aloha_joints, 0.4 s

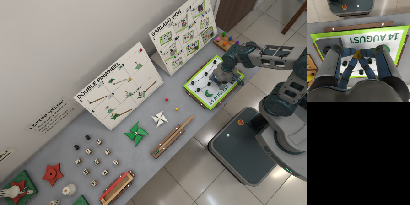R joints 100 -18 1 133 0 46 -33, 65 -432 56, -1 0 -100, 65 -76 -1, 19, tips 0 -24 157, 20 0 155, 0 14 152, -18 0 155. Torso joints 519. Base. Camera 561 -276 1040, -14 -31 -94, -74 67 -11
[1.750, -0.316, 0.022, 2.324, 0.008, 0.798, -0.580, 0.12, 0.000, -0.024, 0.157, 0.020, 0.000, 0.155, 0.000, 0.014, 0.152, -0.018, 0.000, 0.155, 0.519, 0.000, 0.000, 0.000]

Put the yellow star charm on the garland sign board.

[1.748, -0.314, 0.048, 2.335, 0.008, 0.760, -0.581, 0.02, 0.000, -0.016, 0.153, 0.012, 0.000, 0.152, 0.000, 0.011, 0.151, -0.011, 0.000, 0.152, 0.519, 0.000, 0.000, 0.000]
